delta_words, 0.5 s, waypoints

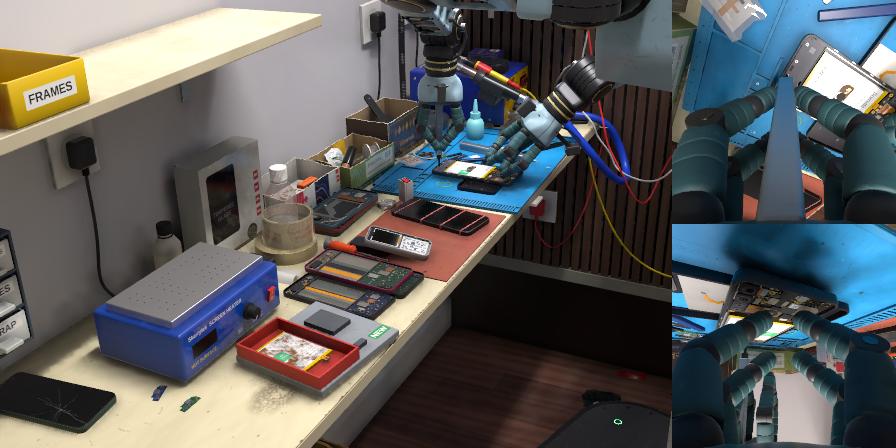R 277 602 1543, -71 70 6, -8 0 -100, 14, tips 19 -15 131, 19 15 131, -19 15 131, -19 -14 131. L 168 569 1591, -2 100 0, 100 2 -4, 7, tips 19 13 131, 19 -10 131, -19 -5 130, -19 5 130. Base. Camera 645, -2 42 91, 100 5 0

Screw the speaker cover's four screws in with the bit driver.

R down 7 away 2 tipaway 0 open 5t501499501i500504502m500500500r500500500 L left 15 down 5 away 15 cw 74 close 7t500485494i499526485m500520488r500479488 B500500500
